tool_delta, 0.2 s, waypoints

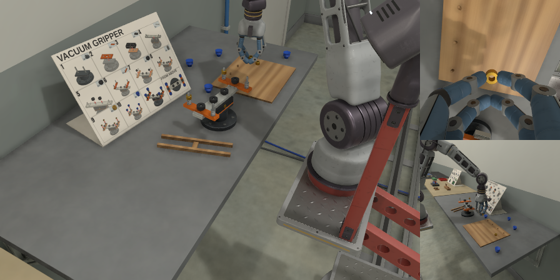R 144 627 1198, 0 100 0, 97 0 -23, 12, tips 19 -11 146, 18 17 146, -18 6 146, -18 -5 146. Base. Camera 750, 0 65 76, 100 0 0

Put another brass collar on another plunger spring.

R445504475500499500488t500508497i500488496m500487494r500514494 B500500500
